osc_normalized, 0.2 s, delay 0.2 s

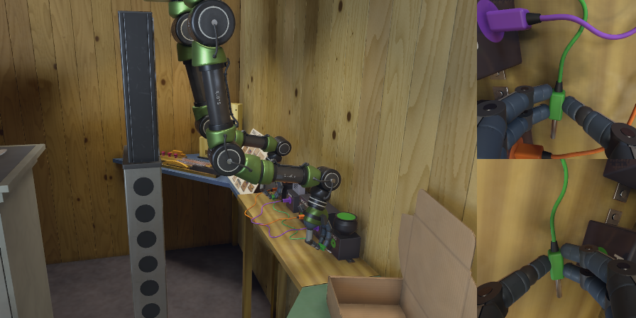R 453 -238 873, 27 9 -96, 91 32 28, 9, tips 0 -13 144, 12 13 146, -12 13 147. L 456 247 862, 19 -3 -98, -97 14 -19, 9, tips 0 13 145, 12 -13 147, -12 -13 146. Base. Camera -124 -1314 1516, 25 93 -28, 97 -25 1

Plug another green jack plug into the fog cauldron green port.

[-0.006, 0.005, -0.002, 0.002, 0.003, 0.221, 1.00, 0.000, 0.000, 0.000, 0.000, 0.000, 0.000, 0.000, 0.000, 0.000, -0.009, -0.123, 0.041, -0.016, -0.037, -0.210, 1.00, 0.000, 0.000, 0.000, 0.000, 0.000, 0.000, 0.000, 0.000, 0.000, 0.000, 0.000, 0.000]
